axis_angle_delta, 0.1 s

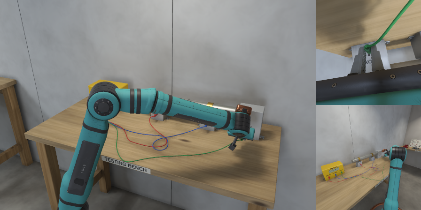R 413 -753 58, 70 -20 -69, 27 96 0, 13. Camera -767 -556 761, 89 16 -42, 17 -99 -1

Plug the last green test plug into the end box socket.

position: 0.2 -0.3 -0.5; rotation: 0.07 0.08 0.99 0.7; gripper: 0.0
